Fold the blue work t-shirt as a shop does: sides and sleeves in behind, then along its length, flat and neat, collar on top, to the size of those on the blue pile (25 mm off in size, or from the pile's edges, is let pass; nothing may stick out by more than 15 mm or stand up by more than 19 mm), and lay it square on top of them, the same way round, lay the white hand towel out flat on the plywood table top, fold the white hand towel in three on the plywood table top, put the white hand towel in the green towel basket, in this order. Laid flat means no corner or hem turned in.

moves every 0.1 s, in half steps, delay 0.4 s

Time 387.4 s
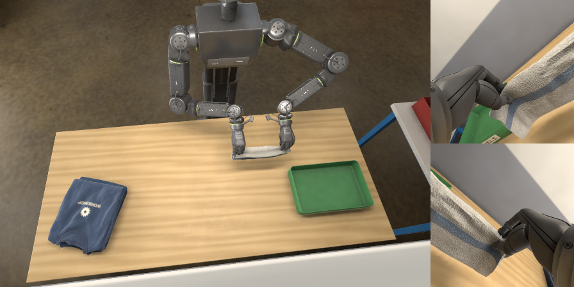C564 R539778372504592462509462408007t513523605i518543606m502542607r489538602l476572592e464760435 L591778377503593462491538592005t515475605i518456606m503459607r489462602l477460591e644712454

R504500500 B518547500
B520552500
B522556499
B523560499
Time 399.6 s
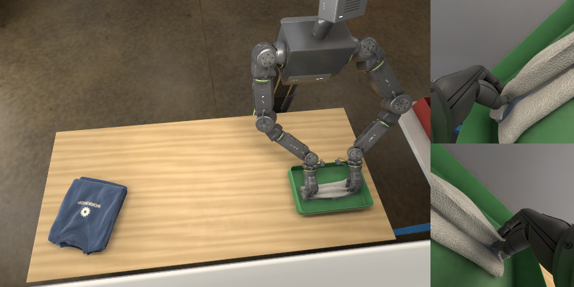C564 R632819330503595469509469405007t513523605i518543606m502542607r490537602l476572592e570757405 L684819335503595469491531595005t515475605i518456606m503459607r490463602l477460591e714733413

hold
R499502493503500499500e506490485 L500502491503500499500
R499504484e509484478 L499502484
R501506478504500500500e517478473 L501504478504500500500
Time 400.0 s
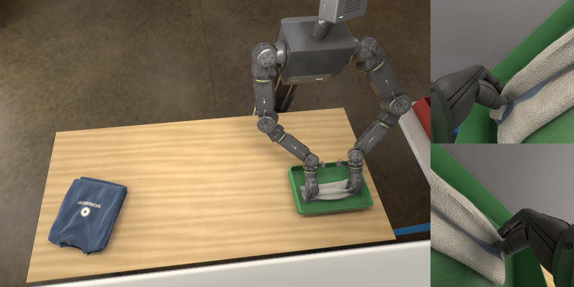C564 R632819329503595469509469405007t513523605i518543606m502542607r490538602l476572592e571757405 L684819334503595469491531595005t515475605i518456606m503459607r490463602l477460591e714733413

R500506475506500501500e520478475 L501506476504500500500
R501508478506500501500e521478477 L501508478506500501500
R500508479506500501500e520480479 L500506482509500500500
R499506484506500501500e517480480 L499504486509500500500
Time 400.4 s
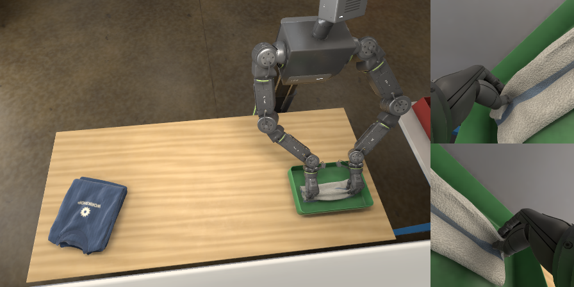C564 R633819327503595470509470405007t513523605i518543606m502542607r490537602l476572592e572755402 L684819332503595470491530595005t515475605i518456606m503459607r490463602l477460591e713733411

R498502487509500500500e517480482 L499504488509500500500
R496502486509500500500e519478481 L498504487506500501500
R497502485e522478484 L500504487506500501500
R498502487504500500500e517484489 L499504488
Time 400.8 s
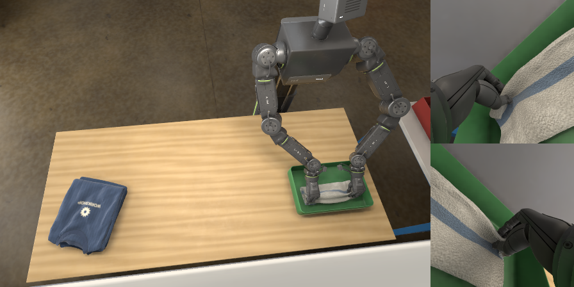C564 R633821324503597474509474404007t513523605i518543606m502542607r490537602l476572592e575752398 L685820328502597474491526596005t515475605i518456606m503459607r490463602l477460591e711732408

Re512492495 L499502493503500499500
hold
hold
hold
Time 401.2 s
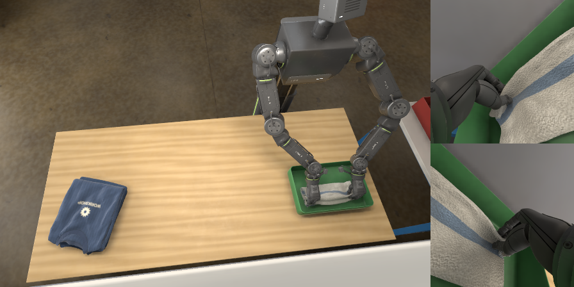C564 R633821322502598478509478403007t513523605i518542606m502542607r490537602l476572592e577748396 L685821327502598478491522597005t515475605i518456606m503459607r490463602l477460591e709731406

R498502499502500501500t505542479i496477487m502486492r501497498 L500502500503500499500t503457477i497525487m502513492r501503498l499500501
R499502502504500502500t503530488i498489495m501497497r499506501l500501500 L501504503t501469487i499513494m501502497r499493501l497493502
R498504504506500501500t500502499i500514501m500519500r498521503l500504499e502492492 L500504504506500501500t498498499i500485502m500480501r498473503l497477503
R497504505506500501500t500482500i500531500m500532499r498536501l500505498e499492488 L499506506506500501500t497521500i500473501m500468500r498465502l499468500
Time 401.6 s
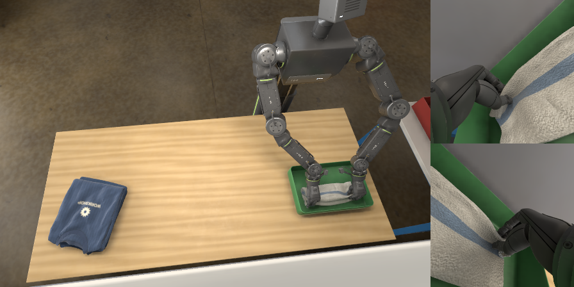C564 R633821321502598480509479403007t513523605i518542606m502542607r490537602l476572592e577748395 L685821326502598480491521597005t515475605i518456606m503459607r490463602l477460591e708731405

R497504505506500501500t500476499i501531498m501527498r500533499l501503499e499490488 L499506506509500500500t496527499i496471498m501472499r500473499l503475498
R498504508509500500500t500474499i500524497r500516498l501501500e501492489 L498506508509500500500t496529498i496477496m501485498r502487498l502485497
R497504510509500500500t500478498i500509499m500508499r502507498l501500500e502492492 L497504510509500500500t496523496i498490498m500492498r502492498l502491497
R498502512509500500500t500483497i500501500l500501500e504492493 L496504512509500500500t497518496
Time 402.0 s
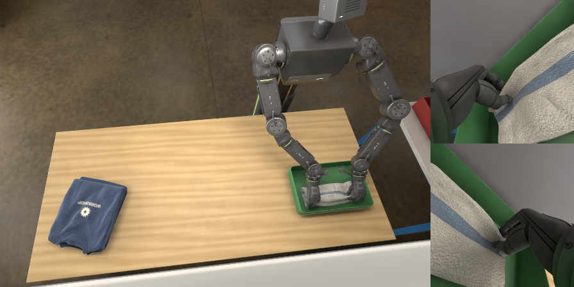C564 R633822322502598482509482402023t513522604i517557607m503559607r488557605l476576591e577747394 L685821327501598482491518598021t516476605i520443608m503442608r488440605l473439595e708730404

R498502512509500500500t499487498m500502500e504490493 L497504510509500500500
R497502510509500500500t499491498r500501500e505490491 L497502510509500500500t499505499i501501500
R497502510506500501500t499498500i500498500r500499500l500499500e502492492 L497500510t500501500
R497502510t500510502i500496501m500498500r500494500l500495501e499494493 L496500512504500500500t500498500
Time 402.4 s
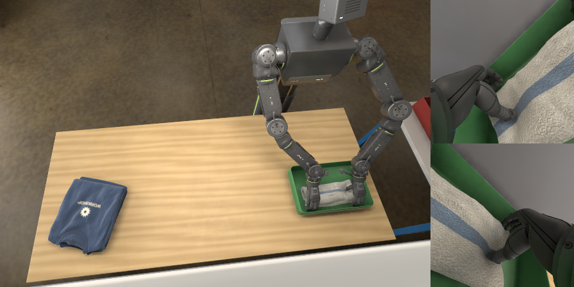C564 R633822323501599488509488401067t513498603i518578605m503577605r490577602l477577591e577746393 L685823328501599488491512599070t511506602i517422605m503424605r490424602l477423591e708729403

R496500512503500499500t500517502i500493501m500497500e497498496 L496500512t501497501
R495500513503500499500t501518501i500493500m500496499 L496500512503500499500t501496501
R494500511m500497500r500498500l500498500 L499500511t502496501
R497502510502500501500t500508500i500497500m500497500r500496500l500496500 L497500510504500500500t502497500
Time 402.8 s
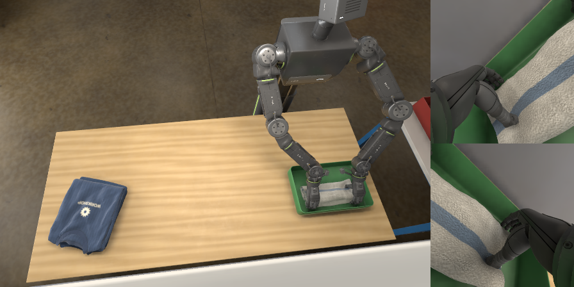C564 R633823324501600492509492401066t513497604i518575605m503576605r490575602l477576591e577745391 L685823329501600492491508599070t511506602i518423605m503423605r490423602l477423591e708727402

R497502510502500501500i500497500m500496500r500494500l500494500 L497500510
R497500510502500501500t499503500m500496500r500494500l500495500 L497500510
R496500512503500499500t500501500m500496500r500495500l500496500 L496500512502500501500t501500500
R495500513503500499500i500498500r500496500l500497500 L498500512502500501500
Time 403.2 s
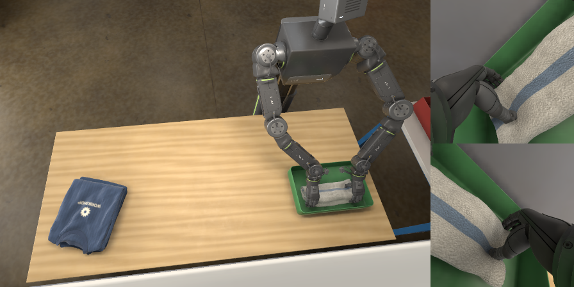C564 R633823326501600493509493401048t513510605i518569605m503573605r490570602l477571592e575745391 L684823331501600493491507599064t512500603i518423605m503423605r490423602l477423591e709727402

R495502513i500497500m500497500r500496500l500497500 L498500512t501500500
R497502514502500501500m500497500l500497500 L498500512503500499500
R497502510502500501500t499499500i500497500m500497500
Ri500497500m500497500r500498500l500498500
